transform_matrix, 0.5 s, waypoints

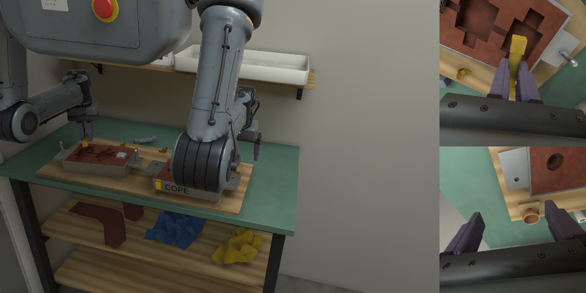R 275 -246 160, 30 0 -95, 0 100 0, 94. L 303 316 104, 0 0 -100, -42 91 0, 15. Base. Camera -600 -371 651, 86 19 -47, 24 -97 5
right matrix: -0.955 0.004 0.297 0.275 0.005 1.000 0.000 -0.246 -0.297 0.001 -0.955 0.160; gripper: 0.094
left matrix: -0.909 -0.416 0.000 0.303 -0.416 0.909 0.002 0.316 -0.001 0.002 -1.000 0.104; gripper: 0.015
base: 0.000 0.000 0.000

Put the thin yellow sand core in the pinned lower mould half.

right matrix: -0.955 0.004 0.297 0.275 0.004 1.000 -0.001 -0.246 -0.297 0.001 -0.955 0.160
left matrix: -0.988 -0.154 0.006 0.282 -0.154 0.988 -0.001 0.242 -0.006 -0.002 -1.000 0.084; gripper: 0.000
